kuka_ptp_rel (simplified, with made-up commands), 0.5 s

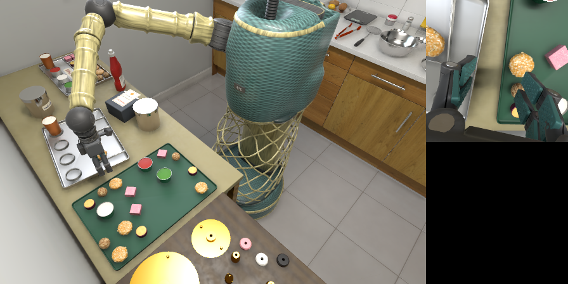R joints 110 39 56 95 107 66 -117, 799 -197 95, 1 6 -100, 26 97 6, 69. Torso joints 609. Base. Camera 978 536 938, -50 -44 -74, -68 73 2

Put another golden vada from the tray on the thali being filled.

PTP_REL {A1 -2.59, A2 -11.73, A3 2.39, A4 -8.09, A5 2.12, A6 0.91, A7 5.15}
